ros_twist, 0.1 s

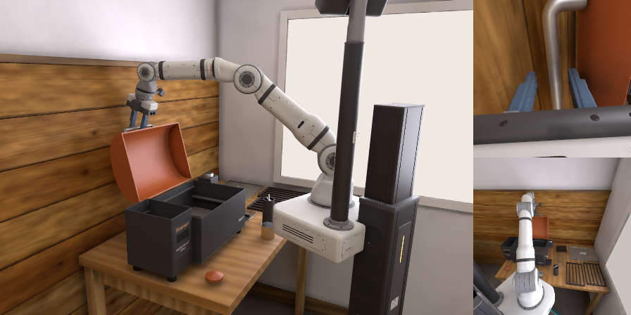R 650 457 421, 29 13 -95, -86 -40 -32, 40. Base. Camera -636 1012 631, 75 -62 -23, -63 -77 2

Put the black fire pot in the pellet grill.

twist: {linear: {x: 0.005, y: 0.003, z: 0.005}, angular: {x: 0.00, y: 0.00, z: 0.00}}
gripper: {position: 0.009}
cmd_vel: {linear: {x: 0.000, y: 0.000}, angular: {z: 0.00}}
